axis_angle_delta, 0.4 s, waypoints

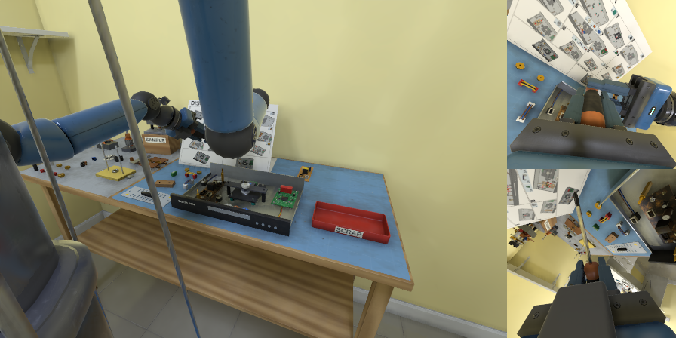R 542 -237 185, 40 70 -59, -78 -9 -62, 26. L 527 -217 200, 52 -66 -54, -36 -74 57, 30. Base. Camera -269 -182 436, 87 -24 -43, -26 -97 1

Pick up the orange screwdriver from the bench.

right position: 0.0 0.0 -0.1; rotation: -0.33 0.86 -0.38 0.9; gripper: 5.0
left position: 0.0 0.1 0.0; rotation: 0.80 -0.23 -0.55 0.8; gripper: 0.0
base: 0.0 0.0 0.0
